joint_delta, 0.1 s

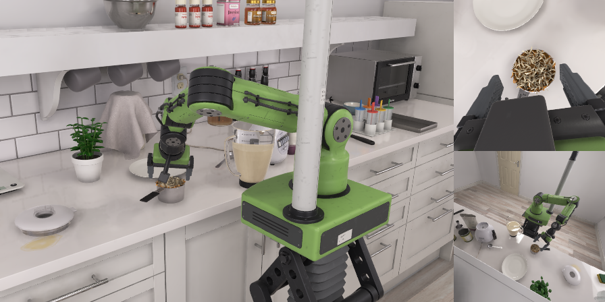R joints -85 69 -68 116 -21 7 91, 414 183 88, 56 -31 -77, -57 -82 -8, 94. Torso joints 327. Camera -665 902 596, 72 -62 -32, -65 -76 2

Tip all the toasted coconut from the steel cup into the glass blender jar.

R494519505476510543485500
